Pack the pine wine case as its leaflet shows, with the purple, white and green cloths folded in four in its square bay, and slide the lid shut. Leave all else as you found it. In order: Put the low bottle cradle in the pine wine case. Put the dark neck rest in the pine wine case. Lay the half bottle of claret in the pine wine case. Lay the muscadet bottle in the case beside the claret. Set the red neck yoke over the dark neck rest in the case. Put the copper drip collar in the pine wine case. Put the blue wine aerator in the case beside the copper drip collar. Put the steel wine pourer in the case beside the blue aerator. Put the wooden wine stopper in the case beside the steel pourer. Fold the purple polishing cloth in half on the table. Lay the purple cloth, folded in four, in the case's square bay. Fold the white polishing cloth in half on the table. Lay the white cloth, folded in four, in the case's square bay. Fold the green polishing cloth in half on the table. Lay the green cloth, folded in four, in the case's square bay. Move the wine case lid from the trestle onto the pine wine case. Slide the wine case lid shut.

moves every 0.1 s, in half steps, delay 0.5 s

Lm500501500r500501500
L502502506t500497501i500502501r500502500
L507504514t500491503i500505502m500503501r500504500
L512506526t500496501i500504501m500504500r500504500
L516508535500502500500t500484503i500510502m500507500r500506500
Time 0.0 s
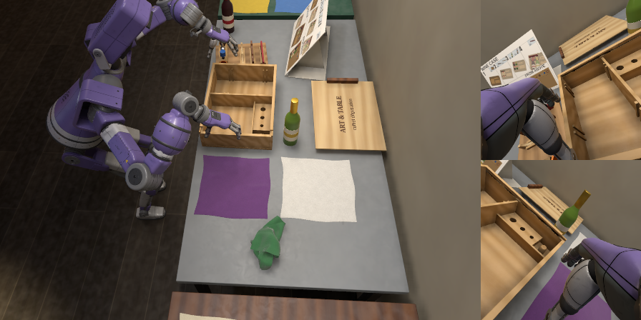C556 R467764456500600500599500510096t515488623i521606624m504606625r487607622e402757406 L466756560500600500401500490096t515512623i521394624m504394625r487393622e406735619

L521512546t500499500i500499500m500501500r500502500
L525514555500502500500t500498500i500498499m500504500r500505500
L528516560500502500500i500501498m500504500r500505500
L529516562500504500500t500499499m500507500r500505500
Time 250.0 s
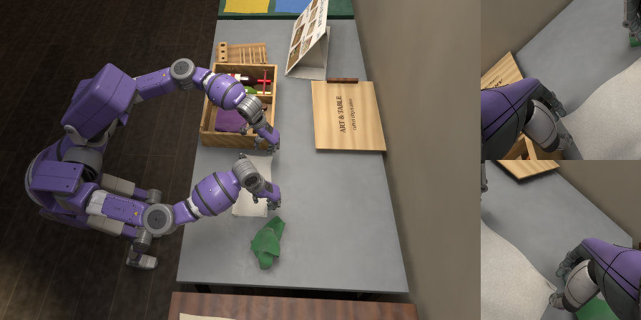C556 R504781393476597499597524504030t515524624i521569625m504569625r488570622e426746361 L506781448476597505406476522031t515476624i521431626m504431626r488430622e435728497

R477480451500502493500 L492500484496524498500
R475480445500502493500 L491500482495528496500t500501500i500498500m500499500r500499500
R471478438501502490500 L491500482495530496500e500502507
R471480438501502490500 L491498482496528498500t500502500m500499500e499502503
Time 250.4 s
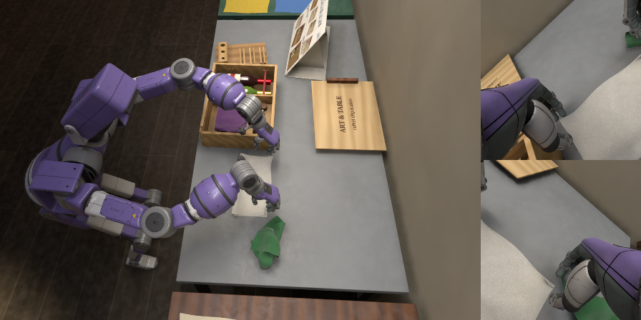C556 R502780389478598499598522504030t515524624i521569625m504569625r488570622e424746355 L506781447478597506407477527031t515476624i521431626m504430626r488430622e435728498

R471482438500502493500 L492498481496528498500e500504500
R468482437500504493500 L492500481495530496500i500499500m500499500r500499500
R466486441500504493500 L489500481495528496500
R464490442501506494500 L491502482496528498500t501501500m500499500r500499500
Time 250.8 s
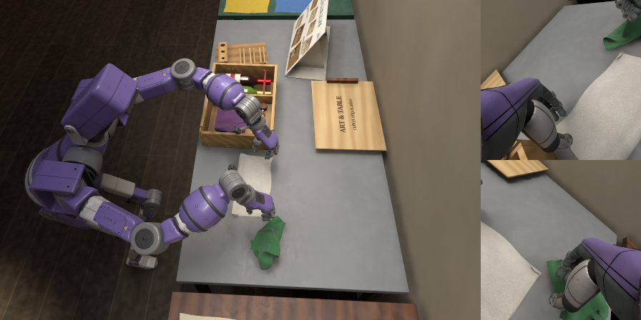C556 R496775376486599499599514502030t515524624i521569625m504569625r488570622e417747342 L504781443482598508415480548033t514477624i521429626m504429626r487429622e435729500

R463490441501506494500 L492500481496530498500
R462492439499506496500 L491500482495530496500t500502500i500499500m500499500r500499500
R461492442499506496500e449494459 L491500482495528496500t500501500
R462492443501506494500 L491498482497528495500t500501500m500498499r500499500
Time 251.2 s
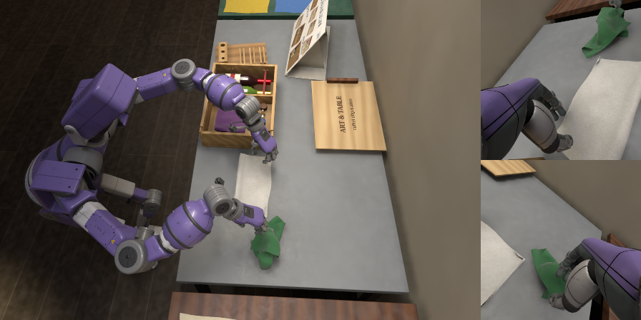C556 R490772364492600500600508500030t515524624i521569625m504569625r488570622e408748330 L502781439486599508425484565035t514478624i521428626m504428626r487428622e435731500

R467492450499506496500 L491500482498528497500t500501500
R472496458499504496500 L491500482496530498500i500499500m500499500r500499500
R480496470501502497500 L491500482496530498500t500501500
R487498480499502498500 L492500481496528498500t500501500m500499500r500499500
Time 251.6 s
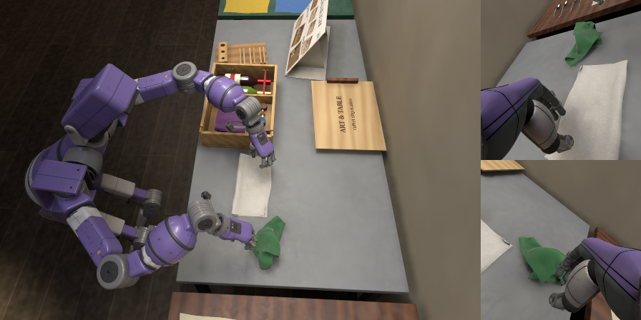C556 R482770351496600500600504495030t515524624i521569625m504569625r488570622e396749321 L501781435490599507441488580037t515479624i521427626m504427626r487427622e436734499

R494498487 L492500481495528496500t500501500i500499500
L491502482495528496500t500501500r500499500
R500500500 L491506482496530498500t500501500
L491510482496528498500e502506482
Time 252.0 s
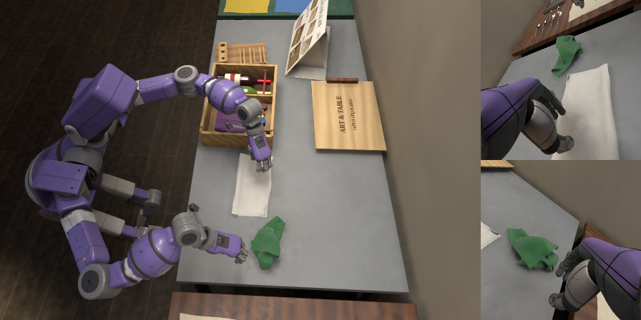C556 R475769341500600500600500492030t515524624i521569625m504569625r488570622e387748315 L499781431494600507460492591039t515480624i521426626m504426625r487426622e437736497

L489526481494528499500
L491540482494528499500
L493546483494524499500
L494542487494520499500
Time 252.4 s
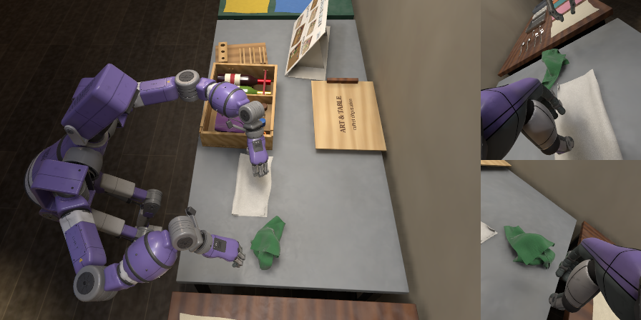C556 R475768340500600500600500491030t515524624i521569625m504569625r488570622e386748315 L497781427498600504481496598041t515481624i521425626m504425625r487425622e438739493

L495534489496516501500
L496526493498510501500
L498518497500504500500
L500516500
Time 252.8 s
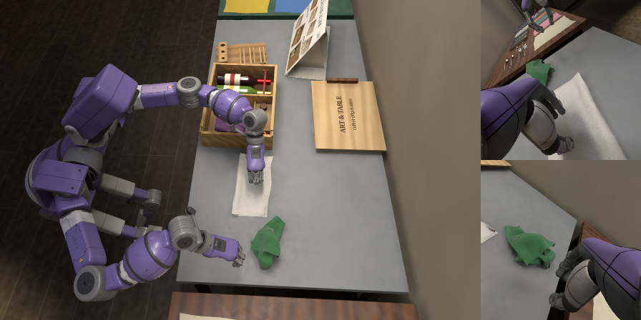C556 R475768340500600500600500491030t515524624i521569625m504569625r488570622e386748315 L495789423500600500502500600041t515481624i521425626m504425625r487425622e438744488

L500514500
L500512500
hold
hold
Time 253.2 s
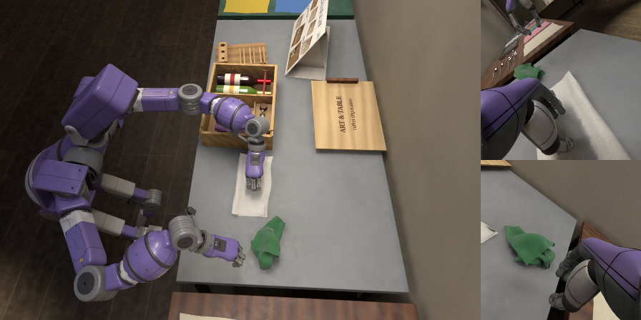C556 R475768340500600500600500491030t515524624i521569625m504569625r488570622e386748315 L494795421500600498510502599041t515481624i521425626m504425625r487425622e438748485

Lt500499500i500501499m500502500r500501500
Lt501494499i500505499m500501500r500506500
Lt501487498i500508498m501503499
L500502500t501482496i499510498m501504499
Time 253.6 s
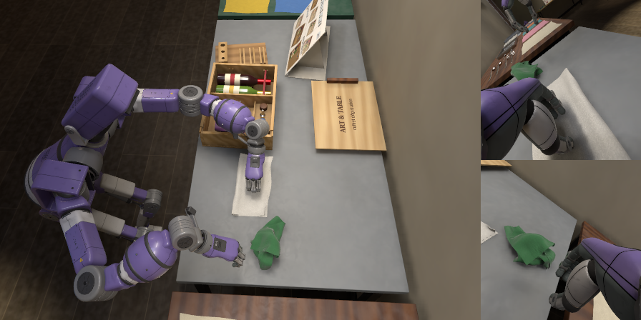C556 R475768340500600500600500491030t515524624i521569625m504569625r488570622e386748315 L494797421500600498510502599041t515481624i521425626m504425625r487425622e438749485

Lt501484496i499509498m500505499r500503500
Lt501488497i500508499m500505499r500503500
Lm500504500r500504500
Lt500497500i500504500m500504500r500504500
Lt498514505i500493503m500499502r500499500
Lt499510504i500495502m500498501r500502500
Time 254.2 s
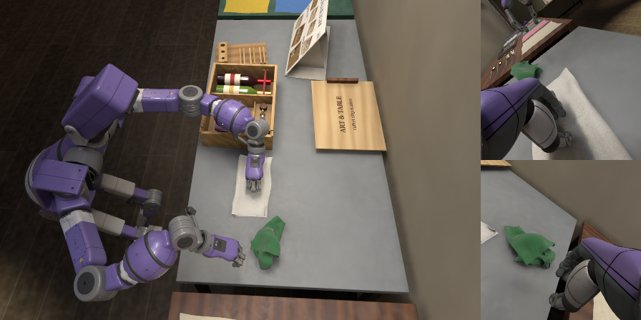C556 R475768340500600500600500491030t515524624i521569625m504569625r488570622e386748315 L494797421500600498510502599021t516467622i521434624m504429624r487431622e438749485

Lt500502502i500499501m500500501r500504500
Lt500505501i500497500m500502500r500500499
Lt500503501i500500501r500500499
Lt499500500m499500500r500501500
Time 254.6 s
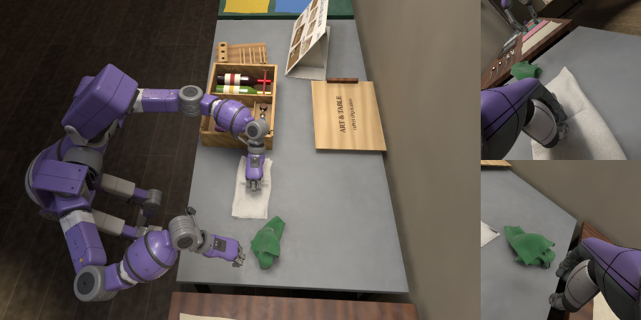C556 R475768340500600500600500491030t515524624i521569625m504569625r488570622e386748315 L494797421500600498510502599010t516461621i521440624m504434624r487435622e438749485

Lt501490498i500506499m500501500r500504500
Lt501482495i500510497m500504499
Lt502482494i500511496m501505498
Lt501486495i500508497m500505498r500502500
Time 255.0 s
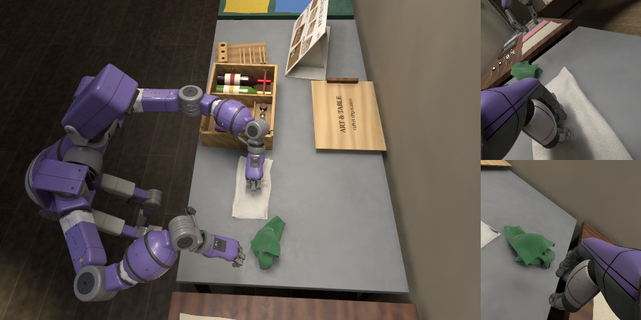C556 R475768340500600500600500491030t515524624i521569625m504569625r488570622e386748315 L494797421500600498510502599019t515469624i521436625m504434625r487436621e438749485

Lm500504499r500502500
hold
Lt501490496i499508498r500502500
Lt501489496i499509498m500501500
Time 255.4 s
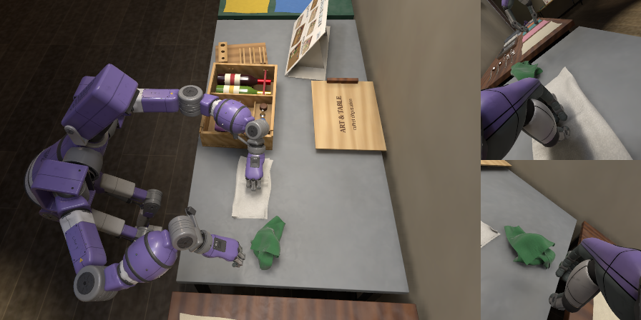C556 R475768340500600500600500491030t515524624i521569625m504569625r488570622e386748315 L494797421500600498510502599004t516458621i521442624m504436624r487439621e438749485

Lm500502500r500502500
Lt501488495i500510497r500502500
Lt501487495m500503500r500502500
Li499511496r500502500
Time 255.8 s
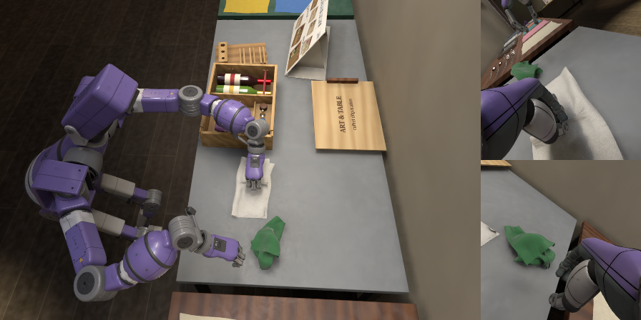C556 R475768340500600500600500491030t515524624i521569625m504569625r488570622e386748315 L494797421500600498510502599000t516456622i521442625m504441623r487443621e438749485

Li499511496
Lt501487494i499512496m500502499
Lr500501500
hold
Lt502486494
hold
Lm500502500
hold
Lt501492497i499509497m500501500r500499500
Lt500503501i500502499m500498501r500496500
Lt499510502i500498500m500497501r500494500
Lt499511502i500497500m500497501
Lt500510502i500496501
Lt500507501i500495501m500497501r500497500
Lt500507501i500495501m500496501r500497500
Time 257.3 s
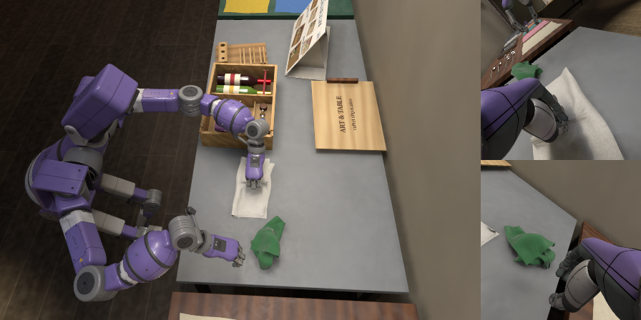C556 R475768340500600500600500491030t515524624i521569625m504569625r488570622e386748315 L494797421500600498510502599000t516456622i521442625m504443624r487445621e438749485

Lt500507500i500495500m500497500
Li500496500
Lt500506500i500495500m500497500r500498500
Lt500505500i500495500r500497500
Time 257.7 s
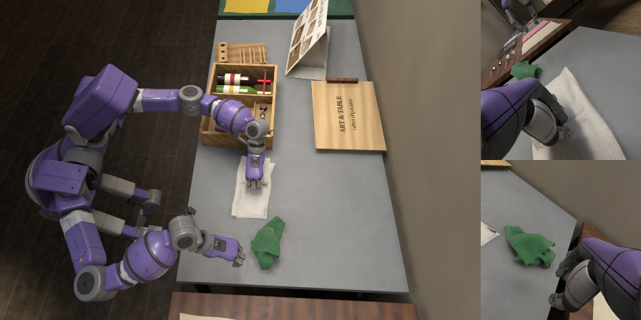C556 R475768340500600500600500491030t515524624i521569625m504569625r488570622e386748315 L494797421500600498510502599011t515466624i521440625m504440625r487440621e438749485

Lt501507500i500493500m500496500r500495500
Li500494500m500495500
Lt501507500i500493500m500493500r500495500
Lt501506501
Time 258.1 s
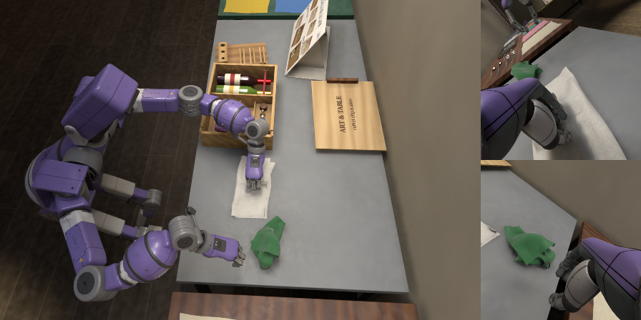C556 R475768340500600500600500491030t515524624i521569625m504569625r488570622e386748315 L494797421500600498510502599021t515472624i521436625m504437625r487437621e438749485

Lt500508501i500494500m500494500r500495500
Lt500507501m500495501
Lt500508500m500495500r500495500
Li500501500m500498500
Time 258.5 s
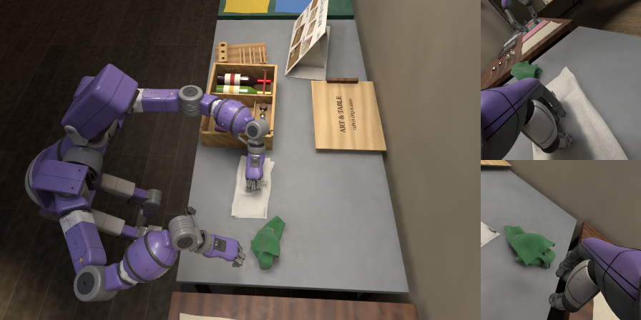C556 R475768340500600500600500491030t515524624i521569625m504569625r488570622e386748315 L494797421500600498510502599031t515477624i521429625m504433625r487432621e438749485

hold
Lt500499500i500500501r500501500
Lt500489499i500503500m500502500r500505500
Lt501481497i500507499m500504499
